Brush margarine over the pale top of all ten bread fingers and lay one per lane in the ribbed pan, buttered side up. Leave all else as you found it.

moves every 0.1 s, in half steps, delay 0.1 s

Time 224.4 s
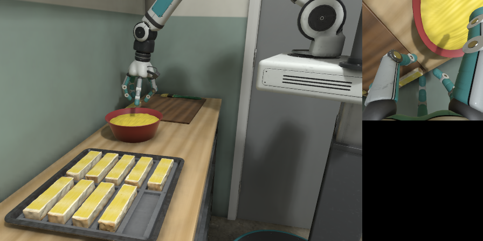C520 R456572512485599503403485521050t500467646i612463629m520527647r480527647l387464629e536441478

R475498604502500504500
R477500603502502507500
R479510587
R485522565
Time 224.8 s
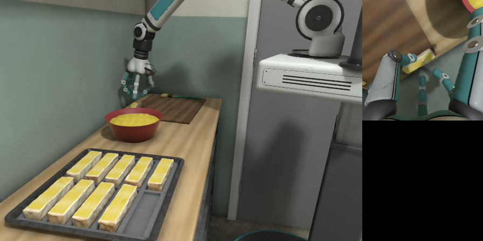C520 R451573531482598504404482521050t500467646i612463629m520527647r480527647l387464629e534451488

R490538536
R494546513
R499532502
hold
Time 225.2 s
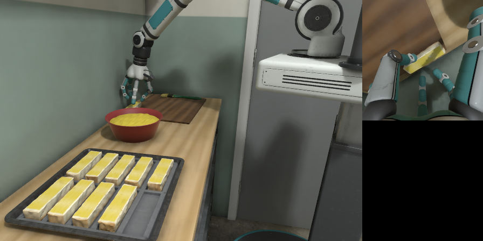C520 R449581536482598504404482521050t500467646i612463629m520527647r480527647l387464629e531459492

R503498500
hold
R503502500500500503500
R497518503501500506500
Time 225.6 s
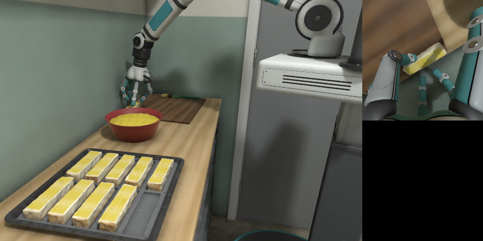C520 R449582536481598504404481521050t500467646i612463629m520527647r480527647l387464629e531458492

R492536506502500507500
R495538506
R500526503
R513512497
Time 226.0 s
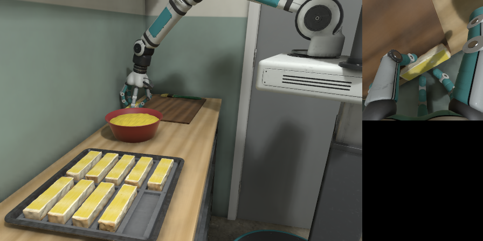C520 R447589537478598505405478521050t500467646i612463629m520527647r480527647l387464629e530463493

R525504495
R535498493
R538496492
R522486495498500493500
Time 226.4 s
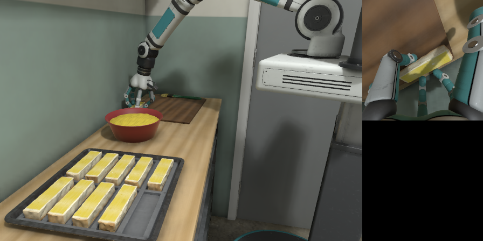C520 R454589535479598505405478521050t500467646i612463629m520527647r480527647l387464629e532459493

R503474500496500483500
R490470502493500474500
R487474503493500471500
R493484502495500481500
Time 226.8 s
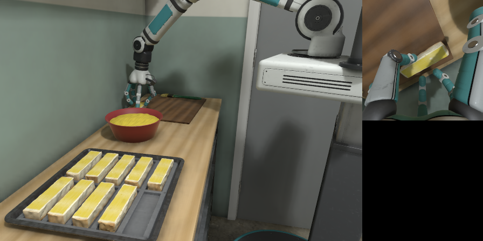C520 R453584535495600501403495522050t500467646i612463629m520527647r480527647l387464629e529464493

hold
hold
hold
R506508499501502498500
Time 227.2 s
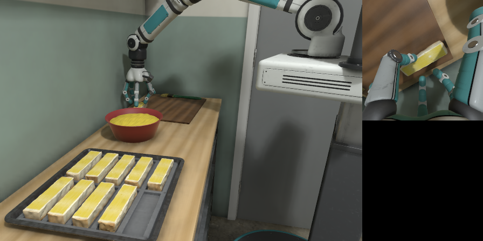C520 R453584535498600500402498522050t500467646i612463629m520527647r480527647l387464629e528465493

R507520498500504497500
R504526498
R503526500t500501500m499498500r502498500
R503516500t500505500m496495500r504496500
